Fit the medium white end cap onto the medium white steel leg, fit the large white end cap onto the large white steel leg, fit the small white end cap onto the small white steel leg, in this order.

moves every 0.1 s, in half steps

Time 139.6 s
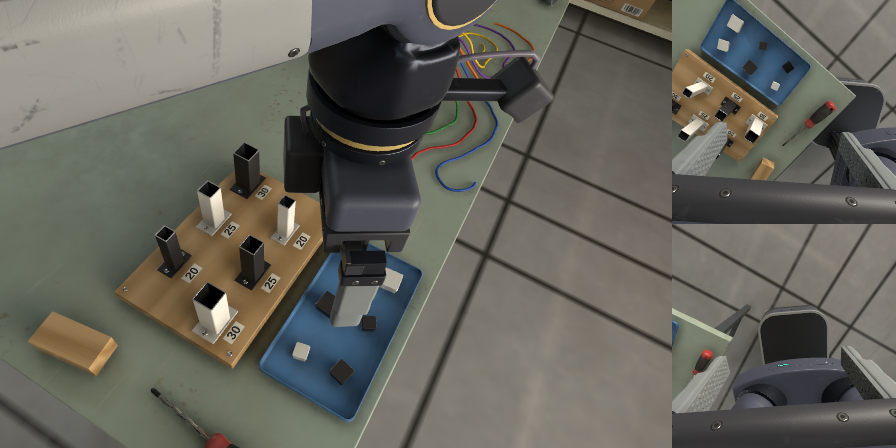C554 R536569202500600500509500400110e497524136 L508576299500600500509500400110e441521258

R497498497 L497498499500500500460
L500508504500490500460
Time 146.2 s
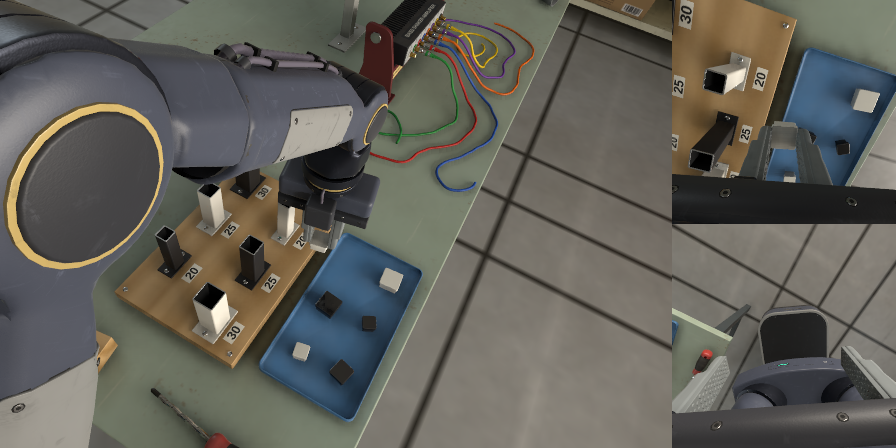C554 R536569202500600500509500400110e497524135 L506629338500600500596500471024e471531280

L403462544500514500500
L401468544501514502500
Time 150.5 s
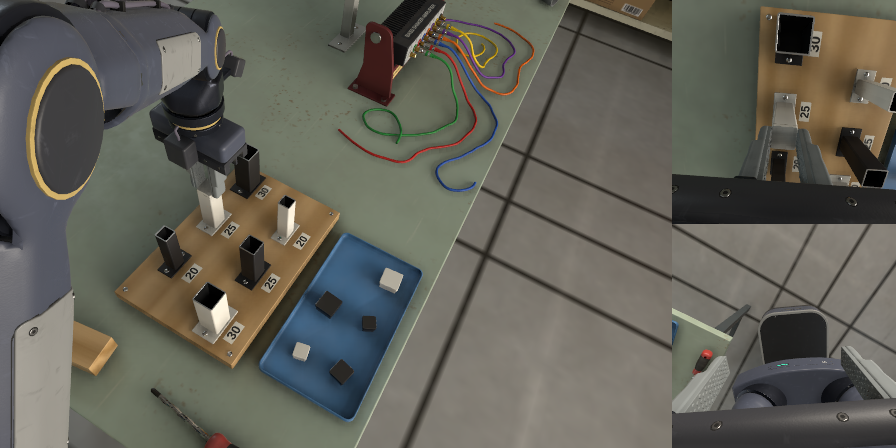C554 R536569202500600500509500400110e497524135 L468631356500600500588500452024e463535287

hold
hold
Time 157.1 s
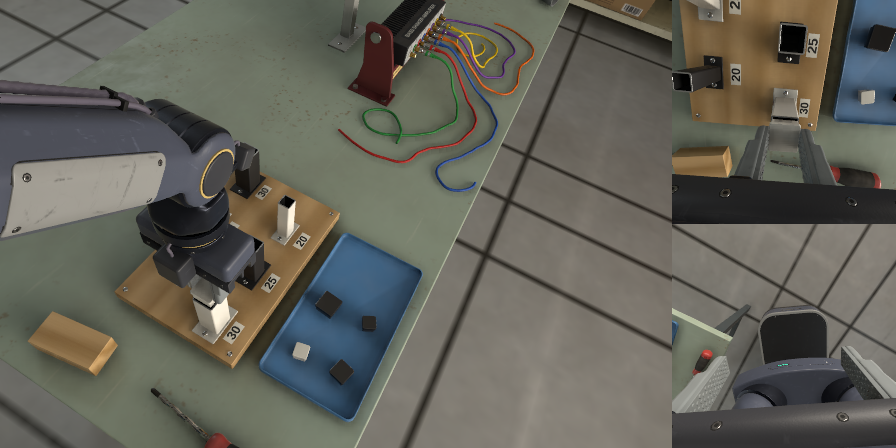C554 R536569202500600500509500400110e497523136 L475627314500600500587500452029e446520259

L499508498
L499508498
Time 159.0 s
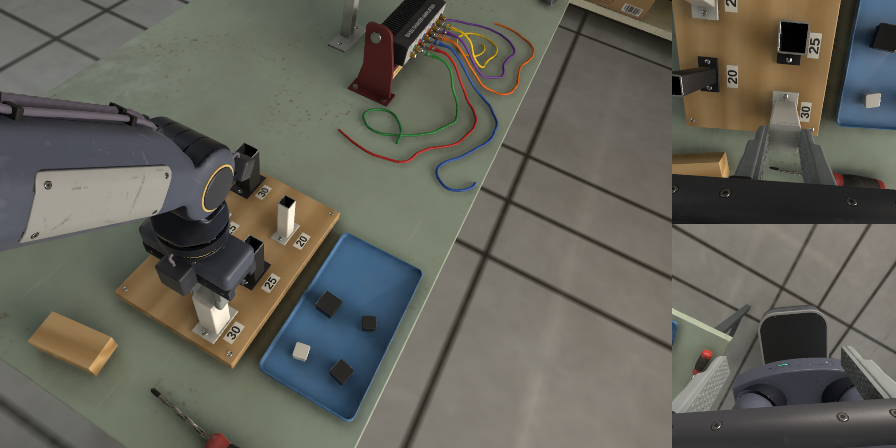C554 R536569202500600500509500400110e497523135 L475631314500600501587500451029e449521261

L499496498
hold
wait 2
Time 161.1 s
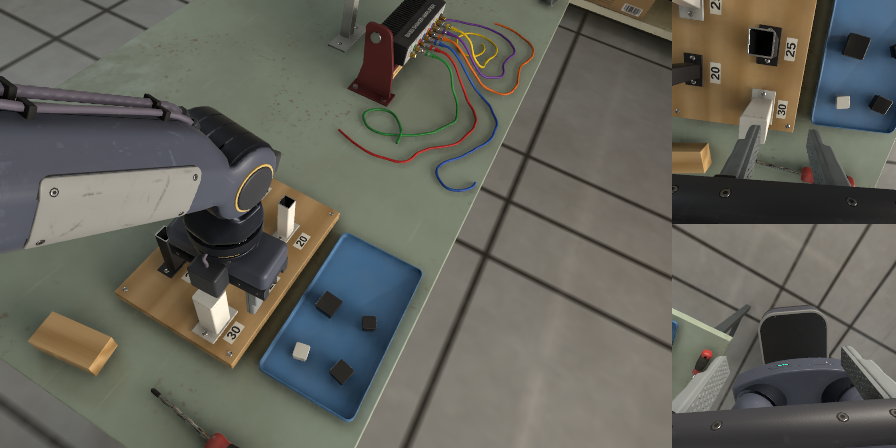C554 R536569202500600500509500400110e497523136 L485626311499600500591501458045e447520260

L581544471499482498500
L574560474499484498500
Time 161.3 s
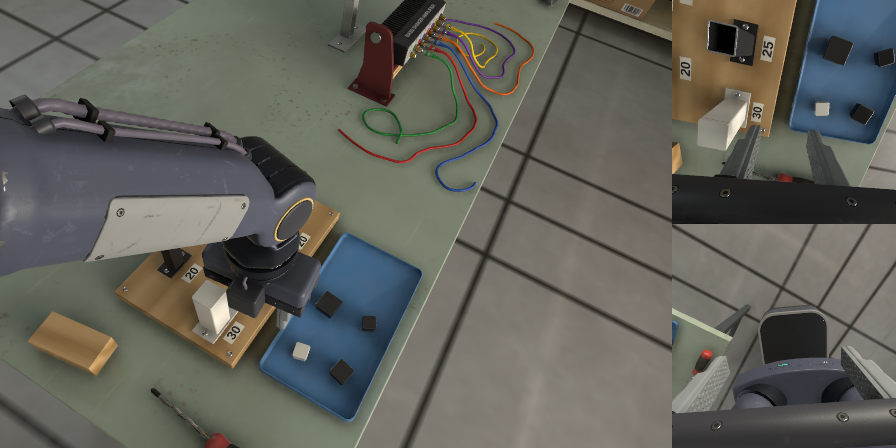C554 R536569202500600500509500400110e497523136 L494632308500600500593500464045e451521264

L566564477499486498500
L549560481500488500500
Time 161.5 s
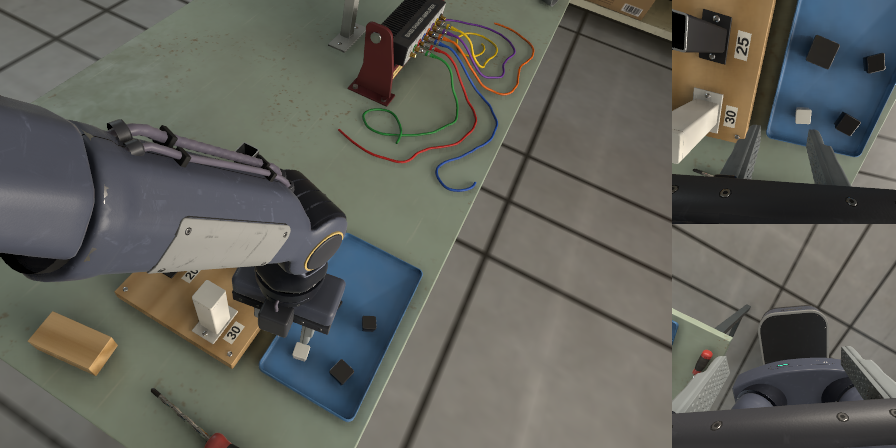C554 R536569202500600500509500400110e497523136 L499637306499600500595500468045e458523268

L537556486500492500500
L521544492501494497500
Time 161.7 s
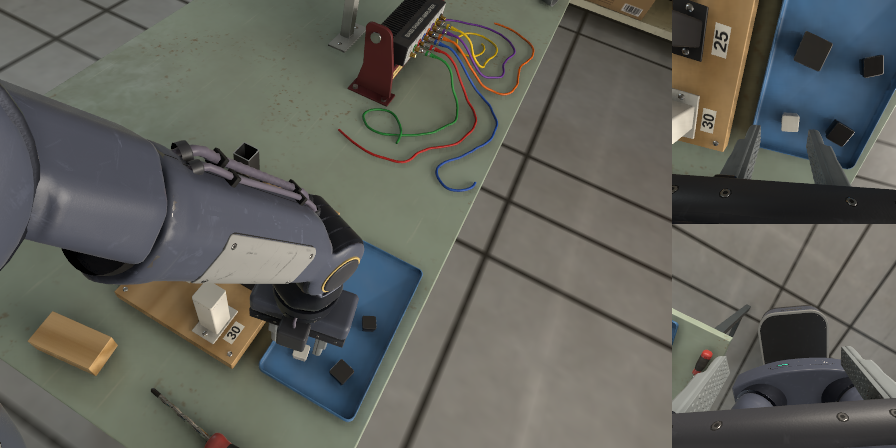C554 R536569202500600500509500400110e497523135 L504644305499600499596501471045e464525272

L510532494501496497500
L503516497
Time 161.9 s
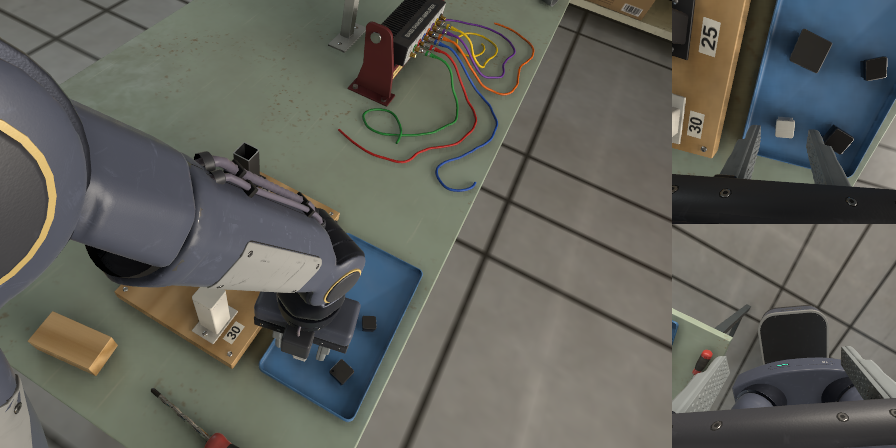C554 R536569202500600500509500400110e497523135 L505648304500600500596500473045e467527274

L499504498
hold
hold
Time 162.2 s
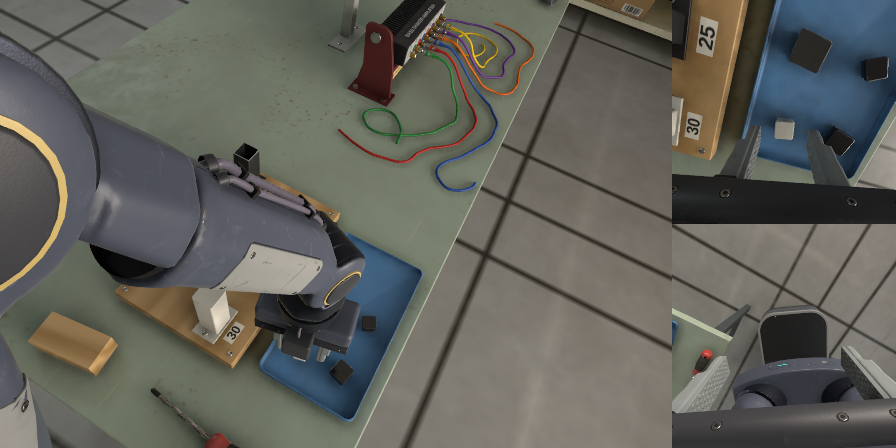C554 R536569202500600500509500400110e497523135 L505648304500600500596500473045e468527274

L499506498500500500487
L500514500500500500485
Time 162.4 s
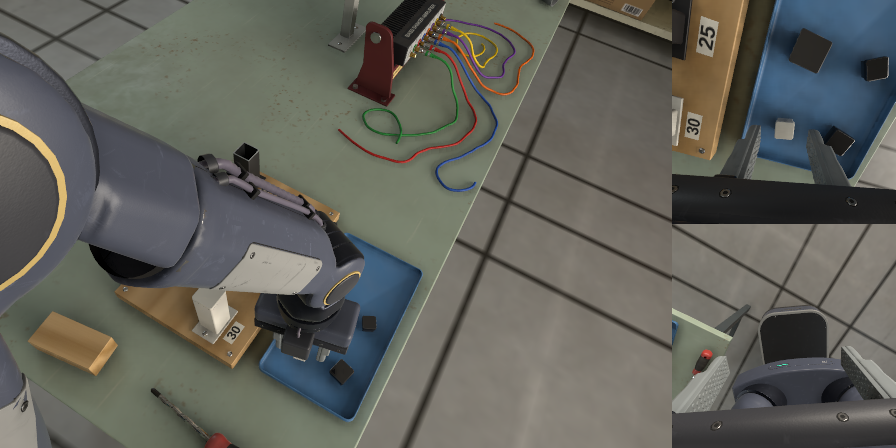C554 R536569202500600500509500400110e497523135 L505648304500600500596500473045e468527274

L500516500
L498510501
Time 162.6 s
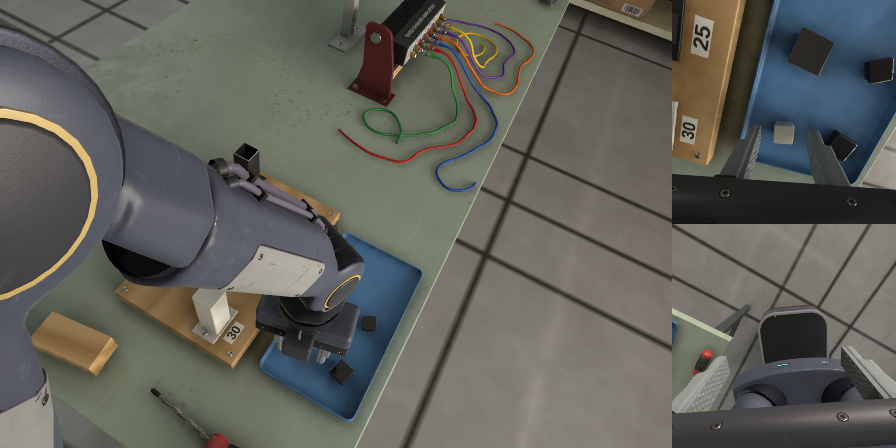C554 R536569202500600500509500400110e497523135 L505650305500600500596500473043e470528275

L497504499
L497502497
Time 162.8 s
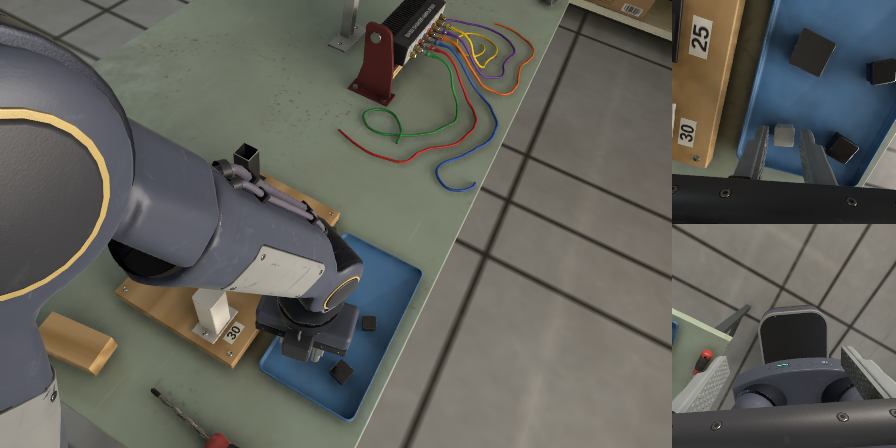C554 R536569202500600500509500400110e497523135 L505651305500600500596500473030e470528276

hold
L499500498
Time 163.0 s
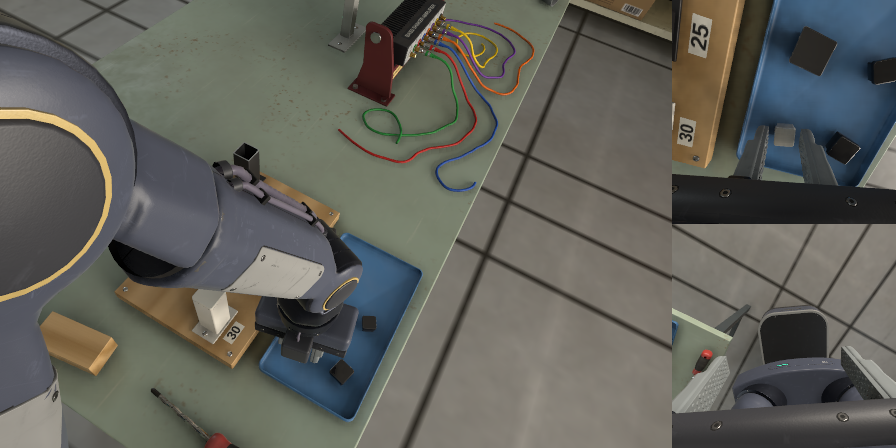C554 R536569202500600500509500400110e497523135 L505651305500600500596500473030e470528276

L499498498500500500470
L499498498
hold
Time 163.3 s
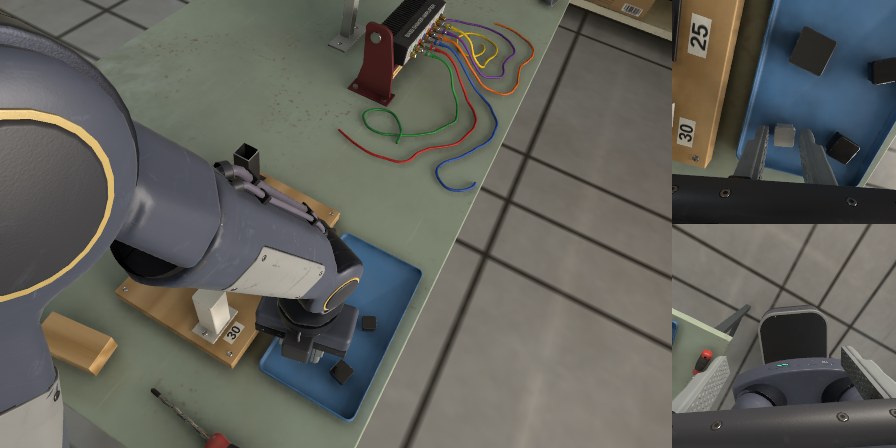C554 R536569202500600500509500400110e497523135 L505651305500600500596500473026e470528276

hold
hold
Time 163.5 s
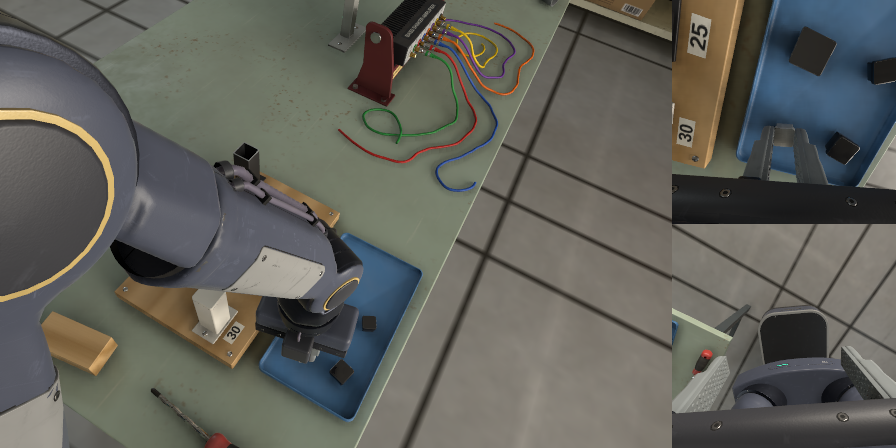C554 R536569202500600500509500400110e497523135 L505651305500600500596500473019e470528276

hold
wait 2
L497476508502502499500
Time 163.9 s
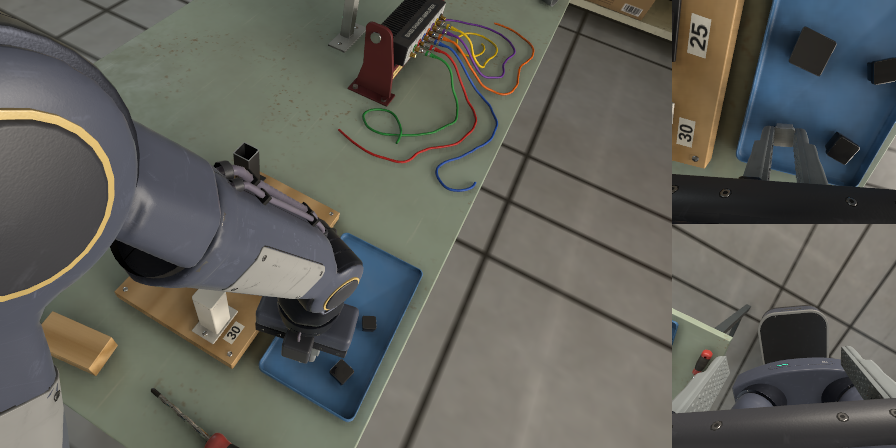C554 R536569202500600500509500400110e497523135 L505651305500600500596500473019e470528276

L495454521
L491438544500506500500
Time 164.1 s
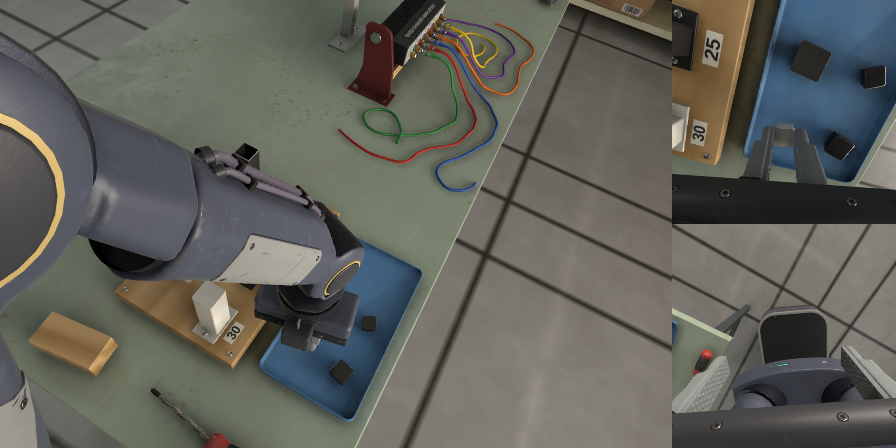C554 R536569202500600500509500400110e497523135 L504646308500600500596500472019e467527274

L488434563500508500500
L485434579500510500500
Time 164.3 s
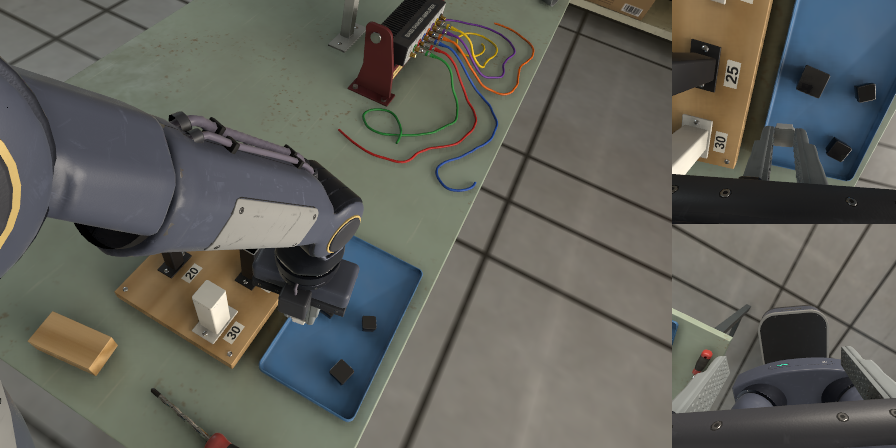C554 R536569202500600500509500400110e497523135 L504640313500600500595500469019e465526273

L483440584500512500500
L482446586500512500500
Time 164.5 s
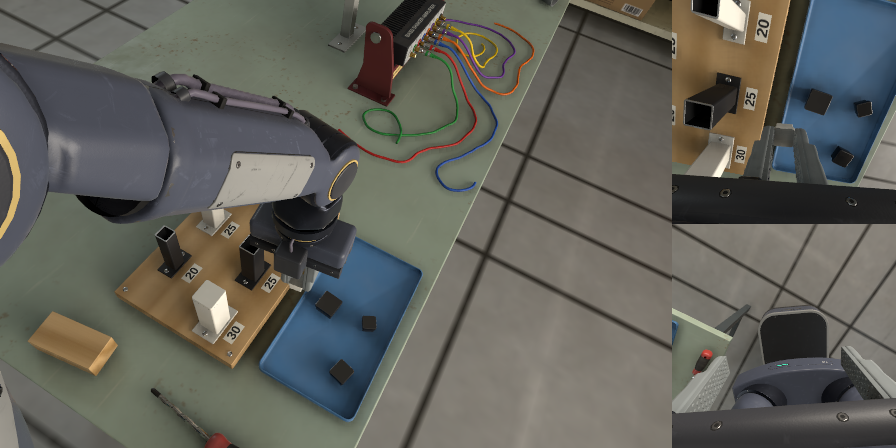C554 R536569202500600500509500400110e497523135 L502633324500600500593500464019e464526274

L482450588500512500500
L482454588502512499500
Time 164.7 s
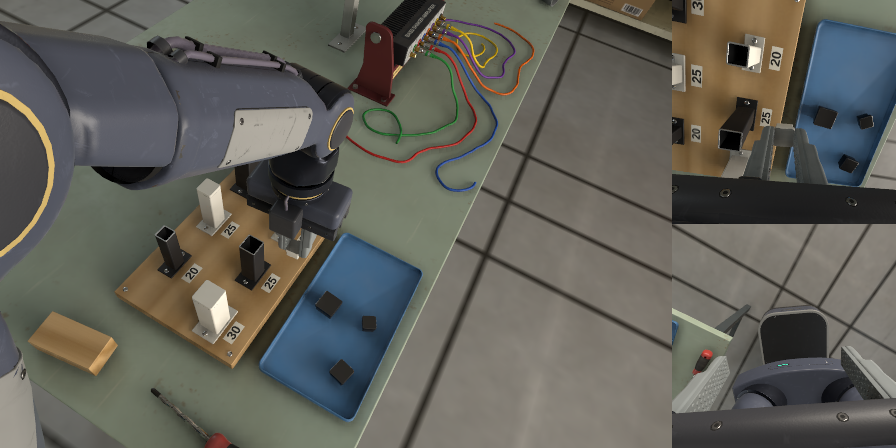C554 R536569202500600500509500400110e497523135 L500628334500600499592499460019e465528276

L484462586502512499500
L485470579503512501500
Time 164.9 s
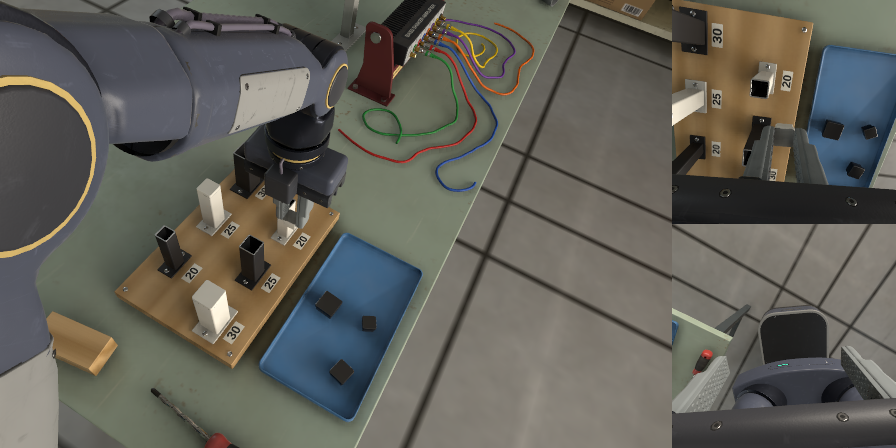C554 R536569202500600500509500400110e497523135 L499625341501600500590499457019e467529279

L487478567501510502500
L490490551500508500500
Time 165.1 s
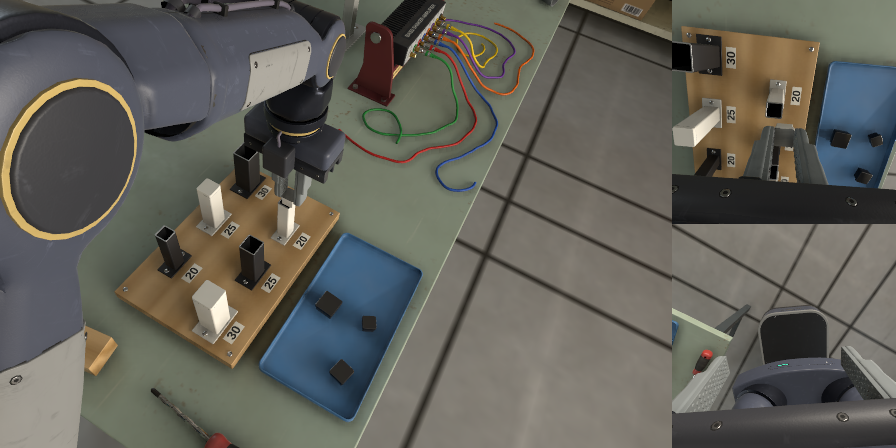C554 R536569202500600500509500400110e497523135 L497622350500600500588500453019e469532282

L491502533502506499500
L495504515502504499500
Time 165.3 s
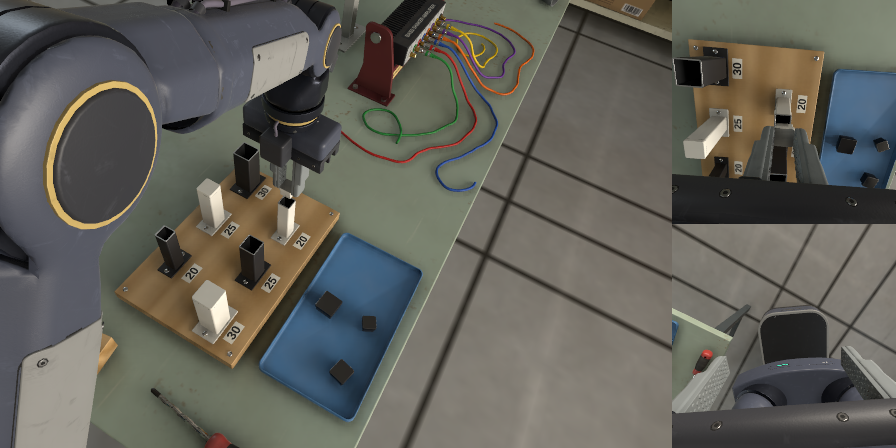C554 R536569202500600500509500400110e497523135 L497623352500600500587500451019e470534285

hold
hold
L499508496500498500500
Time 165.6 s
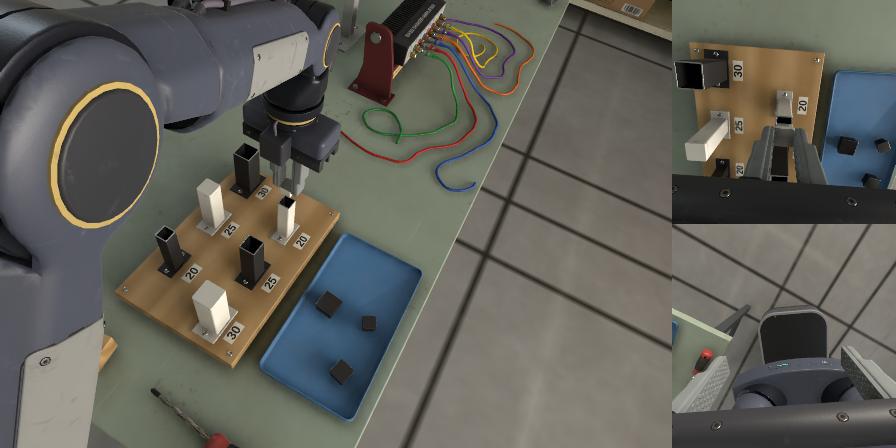C554 R536569202500600500509500400110e497523135 L497623353500600500587500451019e470534285

L498518494
L496520495
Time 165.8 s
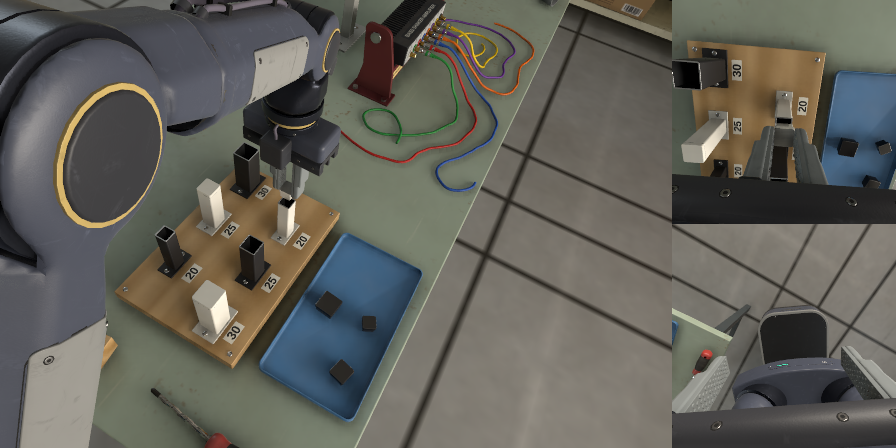C554 R536569202500600500509500400110e497523135 L497625353500600500587500451019e470535286

L497516497
L497510499500498500500
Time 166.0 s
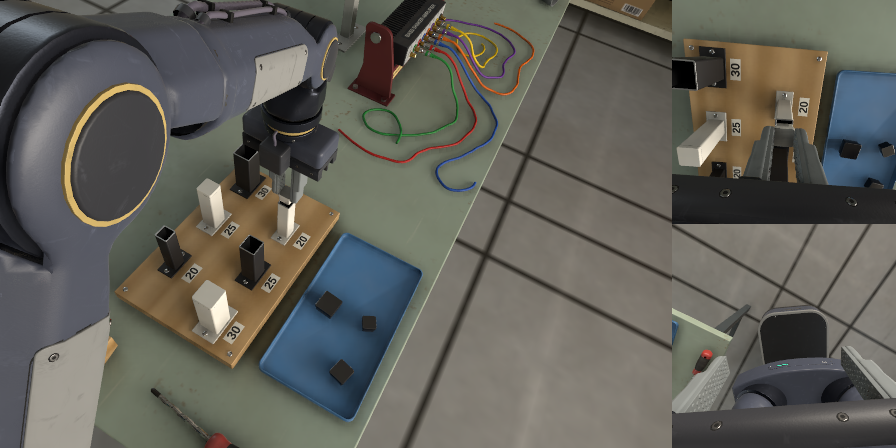C554 R536569202500600500509500400110e497523135 L496626353500600500587500451019e470535286

L499508498
L499506498
